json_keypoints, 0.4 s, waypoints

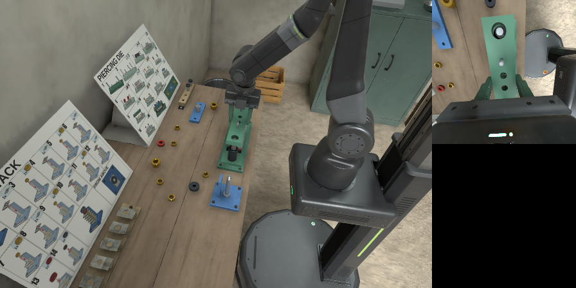R 371 -135 122, 0 0 -100, -100 7 0, 50. Base. Camera 381 665 775, 6 -71 -70, -99 -14 6
{"arm": {"points": [371.1, -134.8, 241.9, 405.5, -137.5, 121.8, 335.7, -132.4, 122.0]}, "base": [0.0, 0.0, 0.000]}

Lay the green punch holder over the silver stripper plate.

{"arm": {"points": [370.4, -134.7, 235.4, 399.5, -136.9, 115.3, 340.4, -132.6, 115.5]}, "base": [0.0, -0.2, -0.001]}
